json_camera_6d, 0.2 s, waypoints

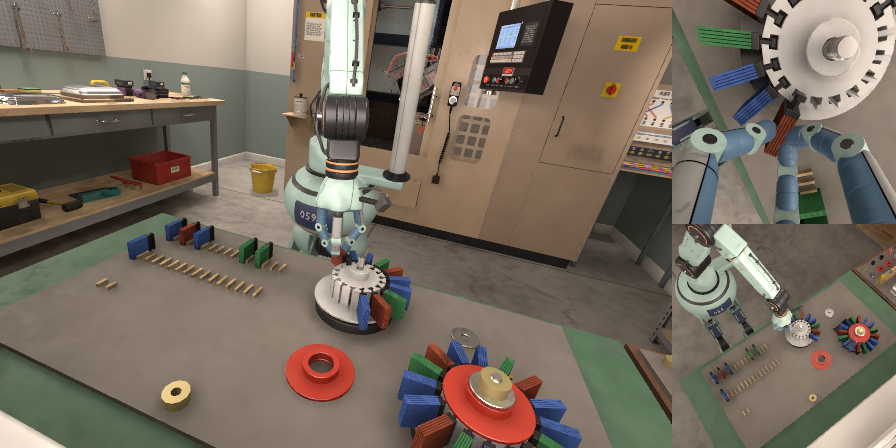R 3 50 669, -5 93 37, -90 12 -42, 5, tips 0 -16 145, 6 6 144, -4 6 144. Base. Camera 1208, 11 -91 -40
{"arm": {"position": [0.003, 0.050, 0.669], "rotation": [0.435, 0.353, -0.828, -0.899, 0.119, -0.422], "gripper": 0.005, "thumb": [0.000, -0.016, 0.145], "index": [0.006, 0.006, 0.144], "middle": [-0.004, 0.006, 0.144]}, "base": [0.000, 0.000, 0.000]}

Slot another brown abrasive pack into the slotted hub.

{"arm": {"position": [0.001, 0.061, 0.673], "rotation": [0.428, 0.354, -0.832, -0.903, 0.116, -0.415], "gripper": 0.000, "thumb": [0.000, -0.008, 0.141], "index": [-0.002, 0.000, 0.139], "middle": [0.005, 0.000, 0.138]}, "base": [0.000, 0.000, 0.000]}
